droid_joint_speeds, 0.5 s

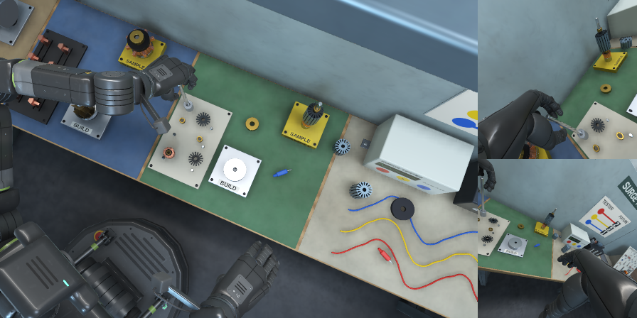R joints 154 56 -81 114 -80 102 -121, 451 -225 1023, 0 0 -100, 100 0 0, 96, tips 15 -12 123, 21 106 124, 4 106 125, -13 107 122, -28 104 102. L joints 138 39 -92 95 78 -80 58, 636 154 935, 7 0 -100, -100 1 -7, 24, tips 15 -27 124, 24 -67 125, 6 -66 125, -9 -40 66, -22 -40 60. Torso joints 79. Camera 518 -158 1800, 11 11 -99, 71 -71 0

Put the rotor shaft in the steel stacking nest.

[0.00, 0.00, 0.00, 0.00, 0.00, 0.00, 0.00, 0.00, 0.000, 0.000, 0.000, 0.000, 0.000, 0.000, 0.000, 0.000, 0.000, 0.000, 0.000, 0.000, 0.000, 0.000, 0.000, -0.03, 0.01, -0.01, 0.03, -0.03, 0.02, 0.02, 0.74, 0.000, 0.000, 0.000, 0.000, 0.000, 0.000, 0.000, 0.000, 0.000, 0.000, 0.000, 0.000, 0.000, 0.000, 0.000, 0.000]
